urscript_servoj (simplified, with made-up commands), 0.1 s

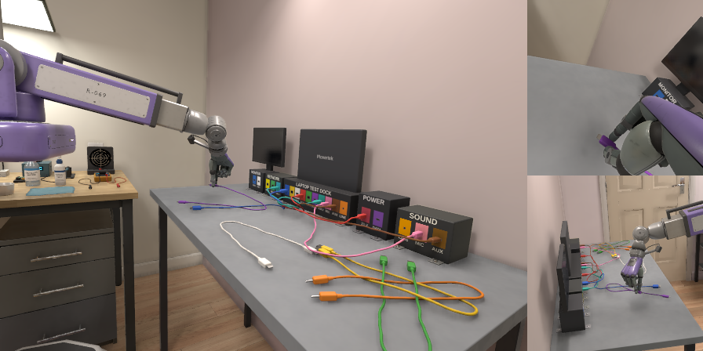R joints -3 77 59 36 -65 -63, 597 138 62, -13 5 -99, 54 84 -3, 0, tips 14 36 122, 16 59 122, 7 32 70, -8 29 65, -17 31 57. Torso joints 682. Base. Camera 405 -894 248, 35 93 -14, 94 -34 5
servoj([-0.0490, 1.3476, 0.059, 0.6264, -1.1364, -1.1060])
rq_move(255)
set_thumb([0.014, 0.036, 0.122])
set_index([0.016, 0.059, 0.122])
set_middle([0.007, 0.032, 0.070])
set_ring([-0.008, 0.029, 0.065])
set_little([-0.017, 0.031, 0.057])
set_torso([0.682])
set_base([0.000, 0.000, 0.0000])

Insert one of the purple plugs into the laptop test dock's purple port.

servoj([-0.0431, 1.3587, 0.061, 0.5958, -1.0489, -0.9395])
set_thumb([0.016, 0.046, 0.117])
set_index([0.017, 0.050, 0.119])
set_middle([0.007, 0.033, 0.070])
set_ring([-0.008, 0.029, 0.064])
set_little([-0.017, 0.031, 0.058])
